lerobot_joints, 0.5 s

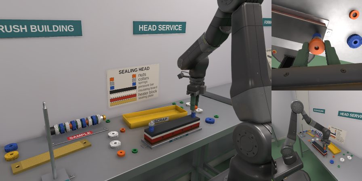R joints 14 28 97 0 55 -34, 458 -166 901, 0 0 -100, 35 -94 0, 30. Torso joints 391. Base. Camera -174 582 1283, 80 -51 -30, -54 -84 0
{"j1.pos": 13.9, "j2.pos": 28.3, "j3.pos": 96.9, "j4.pos": 0.0, "j5.pos": 54.8, "j6.pos": -34.2, "grip.pos": 28, "t1.pos": 390.6, "forward.pos": 0.0, "left.pos": 0.0, "turn_left.pos": 0.0}

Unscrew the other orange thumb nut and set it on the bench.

{"j1.pos": 13.9, "j2.pos": 28.1, "j3.pos": 96.7, "j4.pos": 0.0, "j5.pos": 55.2, "j6.pos": -74.5, "grip.pos": 20, "t1.pos": 390.6, "forward.pos": 0.0, "left.pos": 0.0, "turn_left.pos": 0.0}
